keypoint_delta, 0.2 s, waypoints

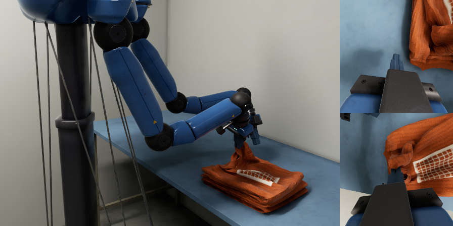R 281 475 1293, 12 88 46, 63 29 -72, 3. L 401 531 1481, 25 88 -40, -84 0 -54, 0. Base. Camera 1435, 0 26 97, 100 -1 0

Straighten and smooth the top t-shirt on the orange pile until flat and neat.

R502505516505505490500502496 L498501503502499500502499500 B500500500
